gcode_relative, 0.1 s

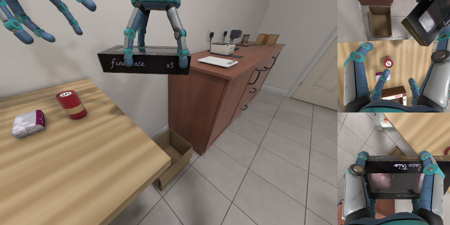R 438 36 159, 2 1 -100, 71 70 2, 126, tips 0 -71 123, 72 0 122, 0 72 122, -72 0 122. L 437 244 200, 2 -26 -97, -2 -97 26, 106, tips 0 98 106, 63 0 123, 0 -21 123, -63 0 123. Base. Camera 163 3 214, 78 3 -62, 4 -100 0

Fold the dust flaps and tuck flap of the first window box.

T1 G91 G1 X-0.3 Y0.0 Z0.1 A0.0 B0.0 C0.0 S115.2
T2 G91 G1 X-0.3 Y0.0 Z0.1 A0.0 B0.0 C0.0 S107.9
T2 M100 (thumb) 0.0 -1.1 1.5
M100 (base) -2.7 1.0 -0.9
